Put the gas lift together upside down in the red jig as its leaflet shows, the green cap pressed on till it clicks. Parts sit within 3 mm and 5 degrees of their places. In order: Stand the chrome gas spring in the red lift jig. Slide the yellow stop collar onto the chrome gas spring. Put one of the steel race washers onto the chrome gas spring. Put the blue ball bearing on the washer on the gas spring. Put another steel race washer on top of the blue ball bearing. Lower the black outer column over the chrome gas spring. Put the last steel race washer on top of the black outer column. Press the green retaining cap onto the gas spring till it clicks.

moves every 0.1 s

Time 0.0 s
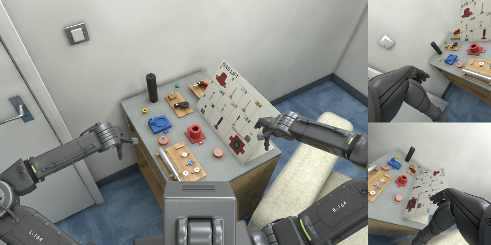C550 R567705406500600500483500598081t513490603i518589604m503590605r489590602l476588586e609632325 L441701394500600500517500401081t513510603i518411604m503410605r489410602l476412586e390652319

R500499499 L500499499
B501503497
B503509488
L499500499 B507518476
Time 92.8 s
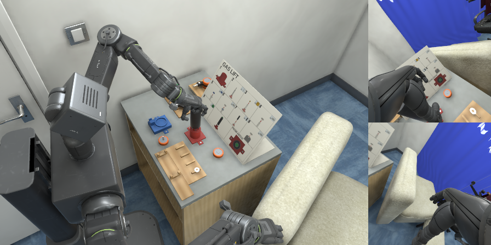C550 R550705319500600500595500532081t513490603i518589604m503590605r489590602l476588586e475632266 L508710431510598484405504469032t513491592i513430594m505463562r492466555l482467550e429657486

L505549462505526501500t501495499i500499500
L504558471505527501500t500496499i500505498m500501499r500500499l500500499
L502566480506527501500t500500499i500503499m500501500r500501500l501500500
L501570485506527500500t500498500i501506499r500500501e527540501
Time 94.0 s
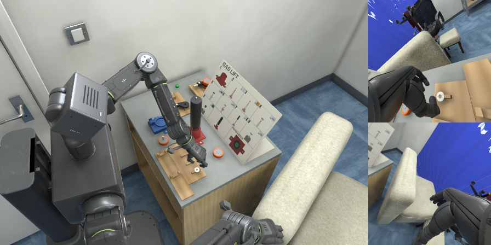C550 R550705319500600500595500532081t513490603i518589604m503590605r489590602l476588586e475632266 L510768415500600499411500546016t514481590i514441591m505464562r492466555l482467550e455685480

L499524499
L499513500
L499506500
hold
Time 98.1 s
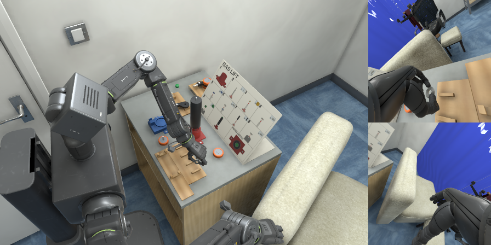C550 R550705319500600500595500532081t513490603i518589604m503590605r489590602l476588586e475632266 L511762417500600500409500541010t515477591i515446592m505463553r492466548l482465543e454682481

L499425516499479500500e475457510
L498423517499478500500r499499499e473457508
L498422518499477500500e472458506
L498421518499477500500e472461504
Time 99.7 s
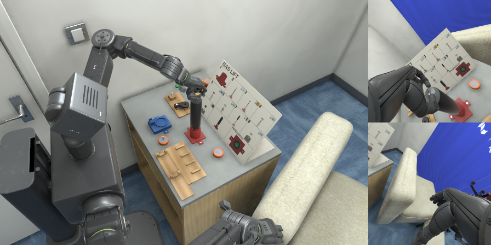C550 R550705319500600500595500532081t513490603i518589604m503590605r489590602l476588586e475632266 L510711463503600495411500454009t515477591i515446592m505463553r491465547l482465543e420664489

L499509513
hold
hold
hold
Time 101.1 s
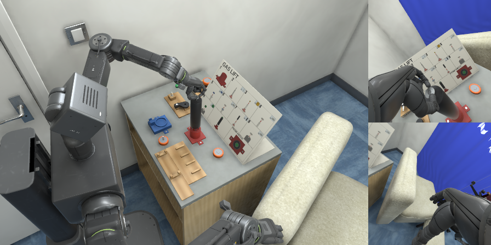C550 R550705319500600500595500532081t513490603i518589604m503590605r489590602l476588586e475632266 L510714466510598485412501453009t515477591i515446592m505463553r491465547l482465543e415669491

L499505501
L499507500
L498509499
L499508499e501505501
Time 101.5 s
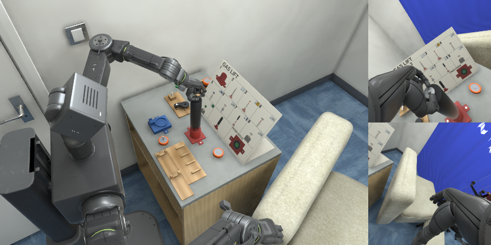C550 R550705319500600500595500532081t513490603i518589604m503590605r489590602l476588586e475632266 L510716466510598485412501452009t515477591i515446592m505463553r491465547l482465543e415670491

Le501506501
L499502499
hold
hold
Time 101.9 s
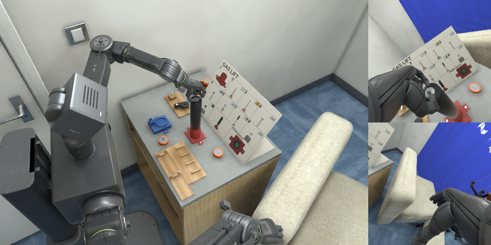C550 R550705319500600500595500532081t513490603i518589604m503590605r489590602l476588586e475632266 L510718466510598485412501452009t515477591i515446592m505463553r491465547l482465543e415672491

hold
Lt500497499i501505498r500499500
Lt500499499i500502499
Lt500501500i500499500r500501500
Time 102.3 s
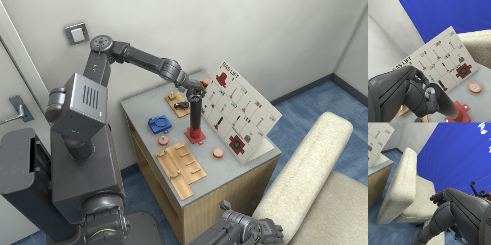C550 R550705319500600500595500532081t513490603i518589604m503590605r489590602l476588586e475632266 L510718466510598485412502452010t515477591i515446592m505463553r491464547l482465543e415672491

Lt500502500i500498500r500501500
Lt500503500i500497500
Lt499505500i499494500m500501503r500500502l500501502
Lt499503500m500501506r500501505l500502504
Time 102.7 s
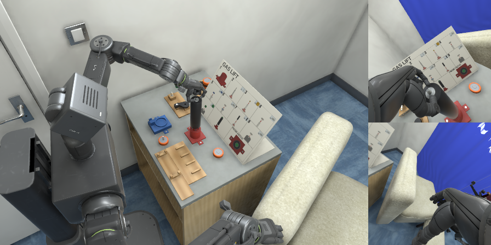C550 R550705319500600500595500532081t513490603i518589604m503590605r489590602l476588586e475632266 L510718466510598485412502452016t514481590i515442592m505463554r492466548l482466544e415672491

Lm500501506r500501504
L499498499m500500505l501501505
L499490500i500500499m500500504r500500502
L499482500
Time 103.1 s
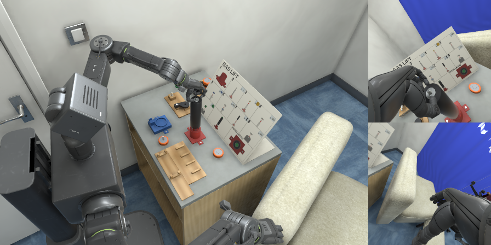C550 R550705319500600500595500532081t513490603i518589604m503590605r489590602l476588586e475632266 L510716466510598485412502452017t514481591i514440592m505464561r492466552l482467549e415671491

L499478500r500500502
L499479499r500500502l500500501
L499485499
Lr500500502
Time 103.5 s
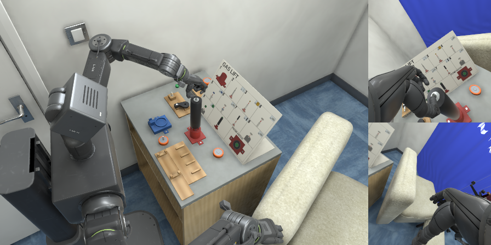C550 R550705319500600500595500532081t513490603i518589604m503590605r489590602l476588586e475632266 L510711466510598486412502452017t514481591i514440591m505464562r492466555l482467550e415670491

hold
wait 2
Li500500501
Lt500501503i499497505m500500504
Lt501509510i500488512m499496519
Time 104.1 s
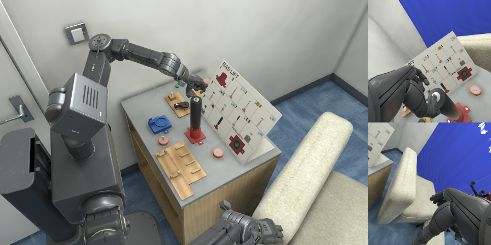C550 R550705319500600500595500532081t513490603i518589604m503590605r489590602l476588586e475632266 L510710466510598485412502452017t514481591i514440592m505464562r492467556l482467550e415670491

Lt501521513i503478512m499477536
Lt501524509i505477507m500456537
Lt499519503i503485501m501453523
Lt498509500i504495500m501468507
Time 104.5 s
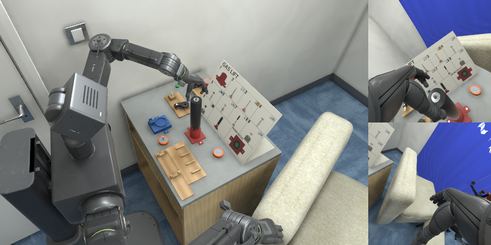C550 R550705319500600500595500532081t513490603i518589604m503590605r489590602l476588586e475632266 L510710466510598485412502452074t515506604i517413605m505426605r492467556l482467550e415670491

Lt498505499i502498499m501485500
hold
hold
hold
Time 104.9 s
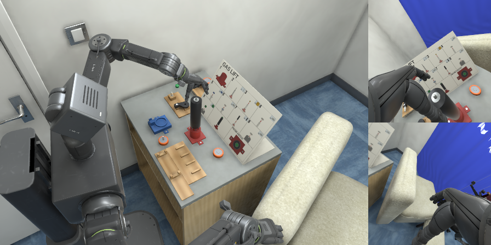C550 R550705319500600500595500532081t513490603i518589604m503590605r489590602l476588586e475632266 L510710466510598485412502452081t513510603i519414605m506411605r492467556l482467550e415670491

L497499505500499500500t500491501i501502500m500504500
L495500513500498500500t500486501i501508500m500509500
L492502527500495501500t500484501i501509500m500512500
L488504541501492502500t500487500m500512500
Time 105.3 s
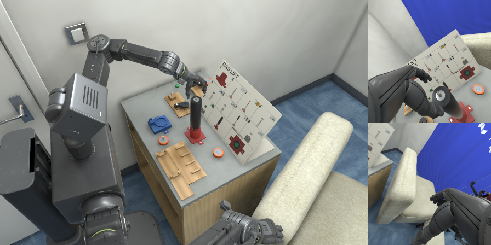C550 R550705319500600500595500532081t513490603i518589604m503590605r489590602l476588586e475632266 L509711470510598486413501450061t513496604i520424606m505421605r492467556l482467550e413671491

L484506556502489502500t500486500i500507499m500512500
L481507567502487502500t500493500i500509499m500512500
L479507573502486502500t500494500i500510500m500512500
L478508575502486503500t500496500i500505500m500505500
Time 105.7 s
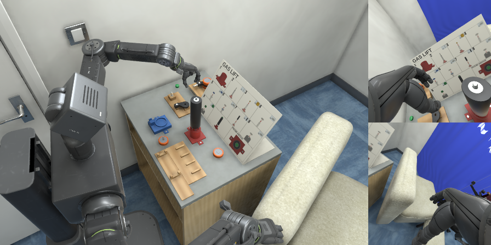C550 R550704319500600500595500532081t513490603i518589604m503590605r489590602l476588586e475632266 L504713490509599488421500439038t513486604i520434605m505436605r492467556l482467550e406676491

L478508576503486503500i500505500m500504500
L478508576503485503500t500499500i500502500
L478510575503485503500t500495499i499504499m500505499r500499498l500500498
L479513573503485503500t500499500i500501500m500501500r500499500l501500500e499501499
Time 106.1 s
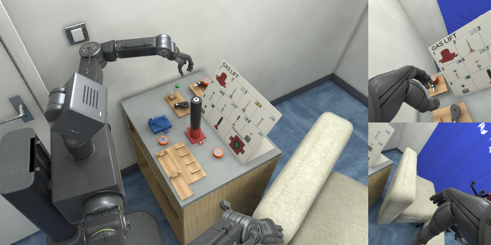C550 R550705319500600500595500532081t513490603i518589604m503590605r489590602l476588586e475632266 L497716513508599491431499428030t513482604i520438605m505440605r492466555l482467549e402679491

L481522568503485503500t500495499i500503499m500503499r500500499l500500499e502498499
L483532562503485503500t500502500i500501500m500499500r500500501l500500501e507498501
L485545553503485503500e510502502
L486555546503485503500t500503501
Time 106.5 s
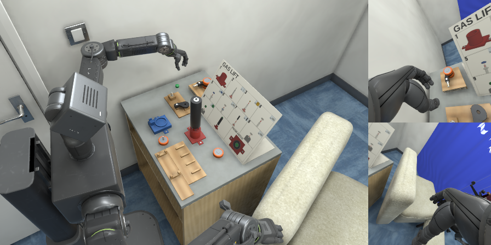C550 R550705319500600500595500532081t513490603i518589604m503590605r489590602l476588586e475632266 L492726532505600494443498418031t513482604i520439605m505439605r492466555l482467550e404679491

L488563541503486503500
L489567538503486503500
L489569537504486503500
Re501500500 L490569536504486503500e536516501
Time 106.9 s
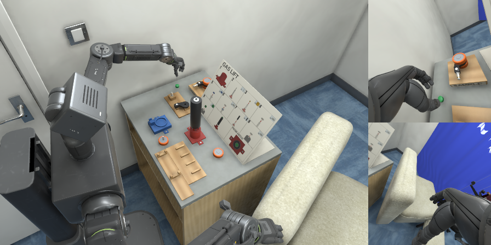C550 R550704319500600500595500532081t513490603i518589604m503590605r489590602l476588586e475632266 L489746544502600497455498411032t513483605i520439605m505439605r492466556l482467550e410681492

L490568533503486502500
L491565530503487502500
L493557523502490501500
L495546516502493501500
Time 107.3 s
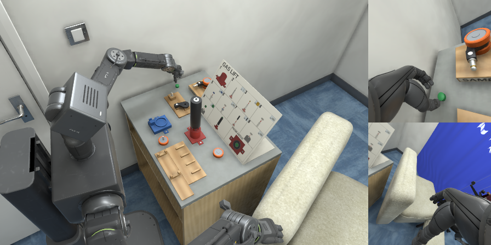C550 R550704319500600500595500532081t513490603i518589604m503590605r489590602l476588586e475632266 L486765554500600499467499406032t513483605i520439605m505439605r492466556l482467550e422687491

L497532509
L499520504
L500510501501499500500
hold
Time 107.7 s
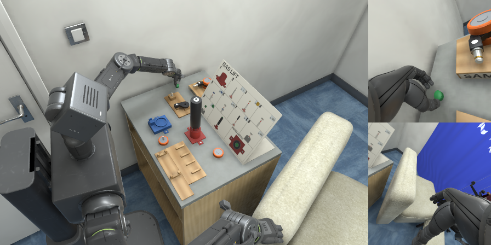C550 R550704319500600500595500532081t513490603i518589604m503590605r489590602l476588586e475632266 L485772556500600500470500405032t513483605i520439605m505439605r492466556l482467550e427692490

hold
hold
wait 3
L499498498
hold
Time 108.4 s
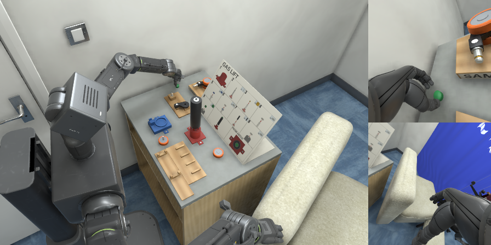C550 R550704319500600500595500532081t513490603i518589604m503590605r489590602l476588586e475632266 L486772556500600500470500405032t513483605i520439605m505439605r492466556l482467550e428692490

L499498498
hold
hold
L499503499
L498508499
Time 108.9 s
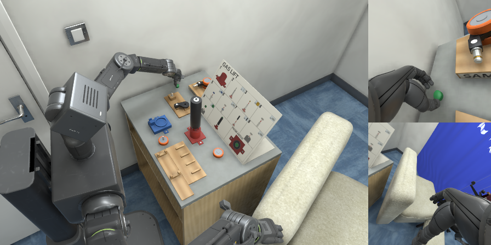C550 R550704319500600500595500532081t513490603i518589604m503590605r489590602l476588586e475632266 L486772555500600500470500405032t513483605i520439605m505439605r492466556l482467550e427692490

L498513499
L498515499
L499513499
hold
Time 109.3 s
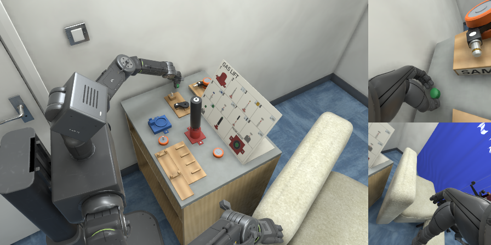C550 R550704319500600500595500532081t513490603i518589604m503590605r489590602l476588586e475632266 L485776555500600500470500405032t513483605i520439605m505439605r492466556l482467550e429694490

hold
hold
hold
Lt500496500i500501501m500502501
Lt500494500i500504501m500504501
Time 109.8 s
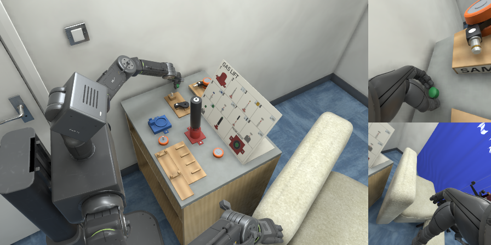C550 R550704319500600500595500532081t513490603i518589604m503590605r489590602l476588586e475632266 L485778555500600500470500405031t513482605i520439605m505439605r492466556l482467550e430695489

Lt500494500m500505500
Lt500495500i500506500m500506500
Lt500495500i500507500m500506500
Lt500496500i500507500m500506500
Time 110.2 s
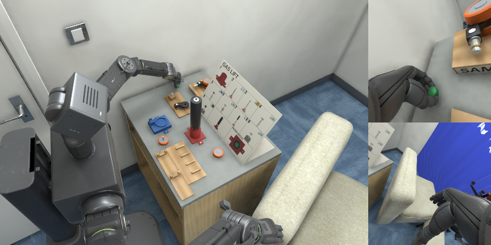C550 R550704319500600500595500532081t513490603i518589604m503590605r489590602l476588586e475632266 L485778555500600500470500405018t513476605i520445606m505446606r492466556l482467550e430695489

Lt500500499i500503499
Lt501492497i500504498m500503498r500500499
Lt501484495i499506498m499505497r500500497l500500498
Lt502479493i499508497m499507496l501500498
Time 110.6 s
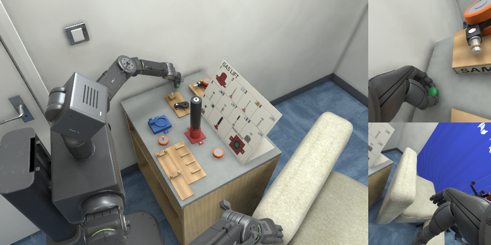C550 R550704319500600500595500532081t513490603i518589604m503590605r489590602l476588586e475632266 L485778555500600500470500405015t513475604i520447605m505448605r492466554l482467550e430695489

Lt502481494i498509497
Li498510497m500508497r500500498l501499498
Lt501489497i499508498m500505498r500500498
Lr500500498l500500498
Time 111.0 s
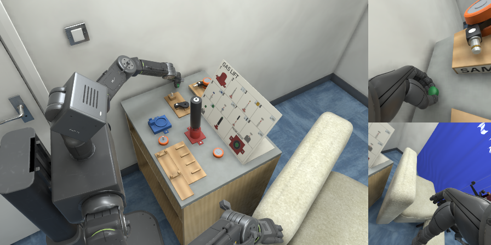C550 R550704319500600500595500532081t513490603i518589604m503590605r489590602l476588586e475632266 L485778555500600500470500405014t513474604i520447606m505448605r492466552l483467547e430695489

Lr500500498l500500498
Lr500500498
hold
Lt501488496r500499498l500500498
L499495499
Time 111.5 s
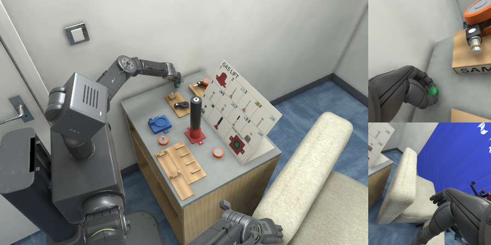C550 R550704319500600500595500532081t513490603i518589604m503590605r489590602l476588586e475632266 L485778555500600500470500405014t513474604i521447606m505448605r492465549l482467544e430695489

L500490498
L500479496500502500500
L501467493500505500500r499499499l500499500
L502452487500510500500
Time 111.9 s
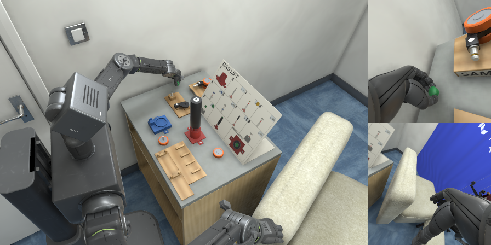C550 R550705319500600500595500532081t513490603i518589604m503590605r489590602l476588586e475632266 L486771555500600500467500406014t513474604i521447606m505448605r491465548l482466543e427692490

L503441481500515500500t501487496i498508497
Re501500500 L505432475500520499500t501485496i498509497m500506498l500499499e456474504
L506428471500523499500t502483495i498510497
L507425469500525499500t502482494m500507497
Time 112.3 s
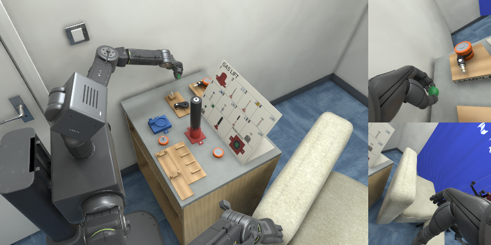C550 R550704319500600500595500532081t513490603i518589604m503590605r489590602l476588586e475632266 L487752548501600501449501414014t513474604i520447606m505448605r491464547l481465543e414685492

L507425469500525499500
L507424469500526499500t502483494i498511496
L506424469500526499500
L506424468500526500500
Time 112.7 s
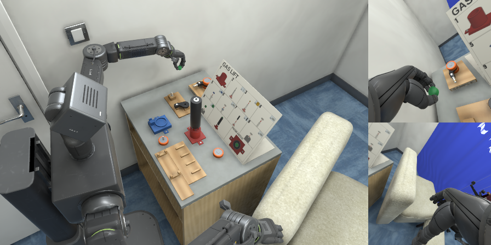C550 R550704319500600500595500532081t513490603i518589604m503590605r489590602l476588586e475632266 L490729539502600501429502430014t513474604i520447606m505448605r491464547l481465542e404682491

L507426467500526500500
L508433463500526500500
L510443457500526499500
L512458447500526499500
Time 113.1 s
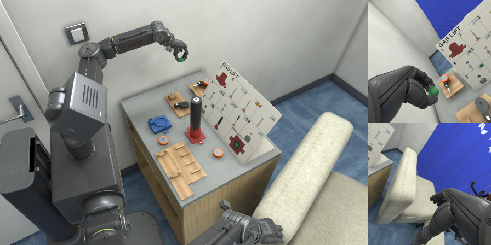C550 R550705319500600500595500532081t513490603i518589604m503590605r489590602l476588586e475632266 L493710528502600501413503451014t513474604i520447605m505448605r491464547l481465542e402680491

L515472437499526499500
L517485429499526500500
L518494425499526500500
L518499422500526500500
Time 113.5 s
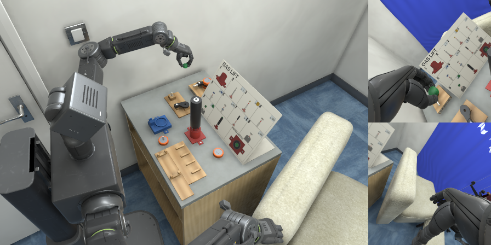C550 R550704319500600500595500532081t513490603i518589604m503590605r489590602l476588586e475632266 L498705507503600501403503476014t513474604i520447605m505448605r491464547l481465542e402679491

L519501421499526499500e511493500
L519501420499526499500e515491501
L519501420499526499500e520488501
L517503425499524500500
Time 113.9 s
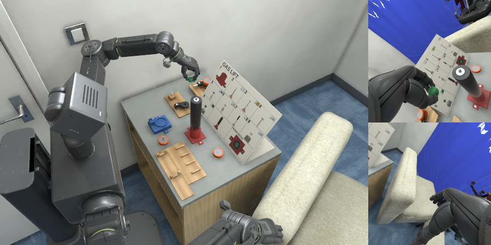C550 R550705319500600500595500532081t513490603i518589604m503590605r489590602l476588586e475632266 L504705484504600500400504502014t513474604i520447605m505448605r491464547l481465542e406677491

L516505432499522500500
L512507446499517500500
L509509460499513499500
L504509475
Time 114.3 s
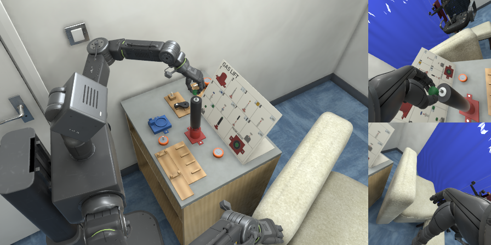C550 R550705319500600500595500532081t513490603i518589604m503590605r489590602l476588586e475632266 L508707469504600500402504519014t513474604i520447605m505448605r491464547l481465542e412675491

L502508487t501486495i498510497m500505498
L500505495500502500500t501488496i499508497m500504498
hold
L499501499m500504499
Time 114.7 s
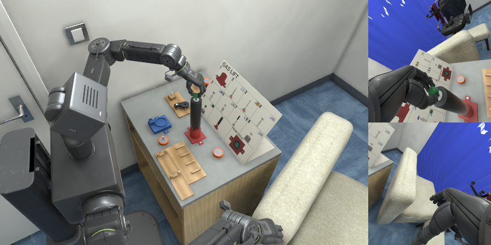C550 R550705319500600500595500532081t513490603i518589604m503590605r489590602l476588586e475632266 L509709466504600499403504523014t513474604i520447605m505448605r491464547l481465542e413675492

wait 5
L499500500
hold
hold
L499500501
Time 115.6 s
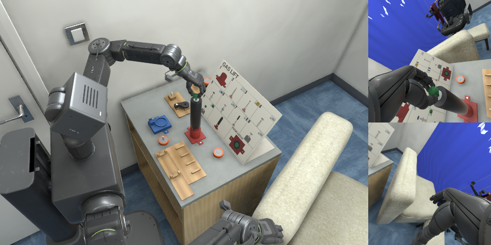C550 R550705319500600500595500532081t513490603i518589604m503590605r489590602l476588586e475632266 L509709466504600499403504523014t513474604i520447605m505448606r491464547l481465542e413675492

L499500502
L499501503
L499502502
L500503501
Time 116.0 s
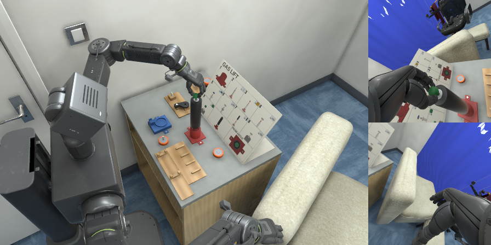C550 R550705319500600500595500532081t513490603i518589604m503590605r489590602l476588586e475632266 L509710467504600499403504523014t513474604i520447605m505448606r491464547l481465542e413675492

L502504501
L502504501
L501504500
L499504500
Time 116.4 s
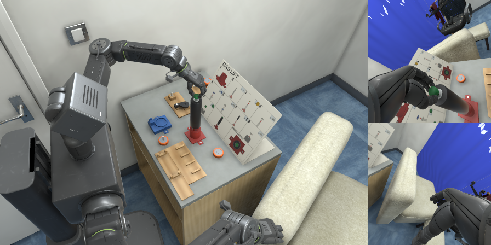C550 R550705319500600500595500532081t513490603i518589604m503590605r489590602l476588586e475632266 L509711467504600499403504523014t513474604i520447605m505448606r491464547l481465542e413675492

hold
hold
hold
hold
Lt502486496i498510497m500506497
